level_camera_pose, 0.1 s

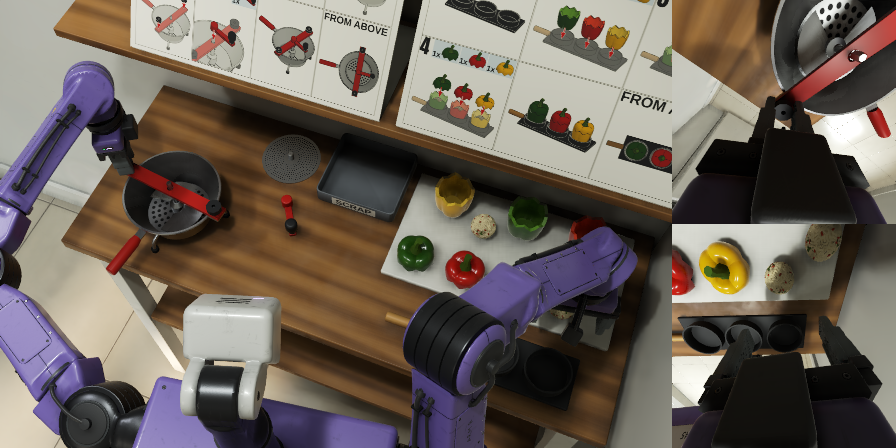R 329 1160 478, 0 100 0, 97 0 -22, 94. L -443 1149 802, 0 100 0, 15 0 -99, 26. Base. Camera 1268, -4 87 50, 100 4 0
R582790369500600500597500478094 L389787451500600500515500401026 B500500500

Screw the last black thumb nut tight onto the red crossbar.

L389787451500600500454500411000
